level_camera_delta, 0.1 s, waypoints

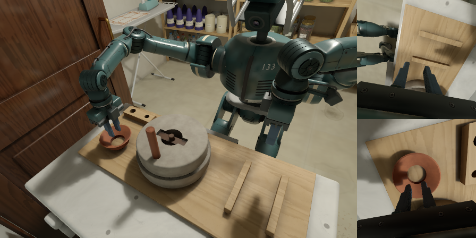R -272 500 508, 0 100 -1, 51 1 86, 22. L 212 398 357, -1 100 0, -50 0 -86, 33. Base. Camera 588, -5 67 74, 100 8 0

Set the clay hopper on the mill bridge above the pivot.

R495509504500500500500 L499499500501500500500 B500500500
